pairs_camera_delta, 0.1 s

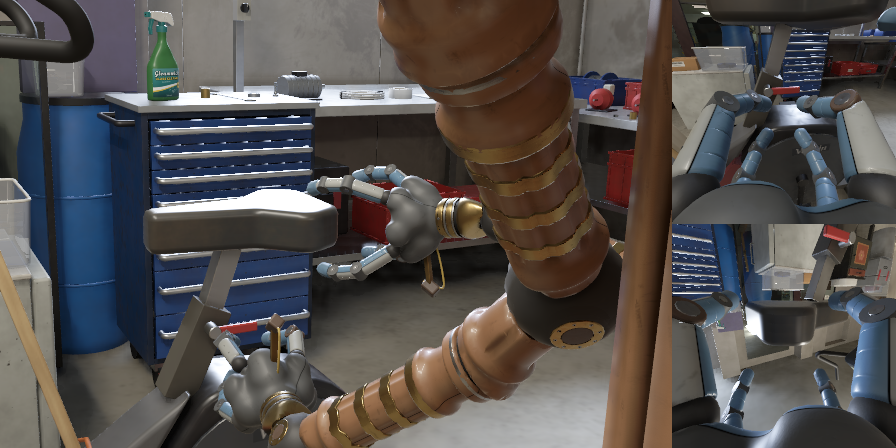R 15 -4 1359, -82 3 57, -48 -57 -67, 160, tips 0 -90 179, 89 0 179, 0 89 179, -89 0 179. L -128 205 1272, -31 -23 92, 69 -72 5, 55, tips 0 38 179, 37 0 179, 0 -37 178, -37 0 179. Camera 1163, 3 -97 -23

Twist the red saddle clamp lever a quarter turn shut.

R: position x=-33 y=+0 z=+23 rotation rx=+0.4 ry=-0.1 rz=+0.5 grip=+1 thumb thumb_x=+0 thumb_y=+0 thumb_z=+0 index index_x=+0 index_y=+0 index_z=+0 middle middle_x=+0 middle_y=+0 middle_z=+0 ring ring_x=+0 ring_y=+0 ring_z=+0 | L: position x=-4 y=-4 z=+11 grip=+1 thumb thumb_x=+0 thumb_y=+0 thumb_z=+0 index index_x=+0 index_y=+0 index_z=+0 middle middle_x=+0 middle_y=+0 middle_z=+0 ring ring_x=+0 ring_y=+0 ring_z=+0
